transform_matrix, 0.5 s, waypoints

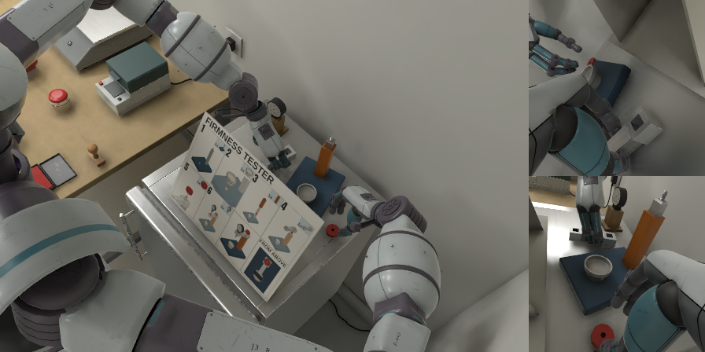R 651 -294 69, -19 12 -97, 55 84 0, 46, tips 21 24 153, 30 91 155, 6 91 154. L 673 -9 23, 29 -5 -96, 16 99 0, 16, tips 22 -40 153, 30 -76 154, 6 -76 155. Base. Camera 67 -531 1150, 40 37 -84, 74 -66 7
right matrix: -0.815 0.548 -0.187 0.651 0.534 0.837 0.123 -0.294 0.224 0.001 -0.974 0.069; gripper: 0.046; thumb: 0.021 0.024 0.153; index: 0.030 0.091 0.155; middle: 0.006 0.091 0.154
left matrix: -0.945 0.155 0.289 0.673 0.147 0.988 -0.050 -0.009 -0.294 -0.005 -0.956 0.023; gripper: 0.016; thumb: 0.022 -0.040 0.153; index: 0.030 -0.076 0.154; middle: 0.006 -0.076 0.155
base: 0.000 0.000 0.000

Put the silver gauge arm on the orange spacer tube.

right matrix: -0.815 0.548 -0.187 0.652 0.534 0.837 0.123 -0.294 0.224 0.000 -0.975 0.069; thumb: 0.021 0.025 0.153
left matrix: -0.948 0.132 0.290 0.674 0.125 0.991 -0.040 -0.008 -0.293 -0.002 -0.956 0.082; gripper: 0.001; thumb: 0.024 -0.063 0.145; index: 0.029 -0.060 0.149; middle: 0.007 -0.067 0.151
